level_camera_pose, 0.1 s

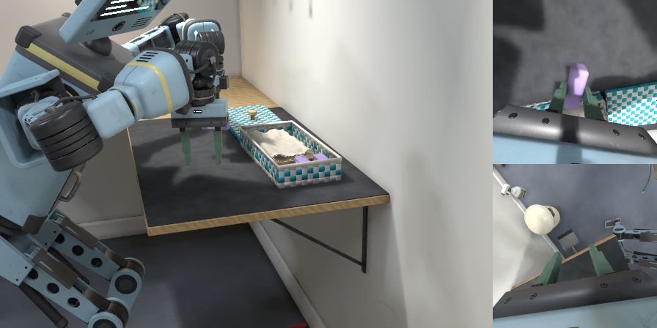R -107 407 1197, 1 100 0, -100 1 8, 53. L -113 459 1757, 0 100 0, 20 0 98, 30. Base. Camera 590, -1 33 94, 100 4 0
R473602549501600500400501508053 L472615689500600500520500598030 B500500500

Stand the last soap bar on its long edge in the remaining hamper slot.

L477614683500600500531500595025
